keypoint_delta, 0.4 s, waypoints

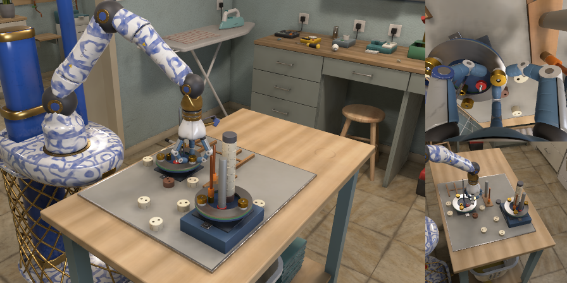R -58 646 1159, -1 100 -1, 6 -1 -100, 36, tips 0 -26 132, 22 13 132, -23 14 133. Base. Camera 1538, 1 45 90, 100 -1 0

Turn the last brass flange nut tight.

R522500476500500498499501507t500500501i500500500m500498499
